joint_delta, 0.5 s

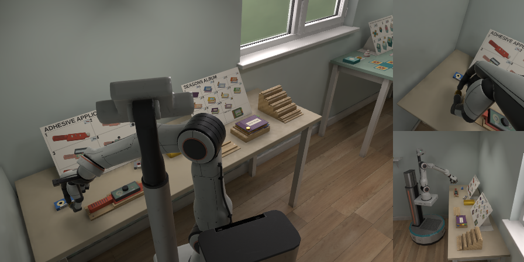R joints -50 -3 123 -20 24 38, 401 439 106, -10 25 -96, 92 38 0, 7, tips 24 46 155, 26 84 157, 9 64 91, -15 60 81, -31 59 74. Torso joints 378. Base. Camera -491 199 924, 80 -24 -54, -31 -95 -4

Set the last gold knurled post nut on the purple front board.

R642482497578516372493t501505498i501495498m500500500r500500499l500501499 B500500500
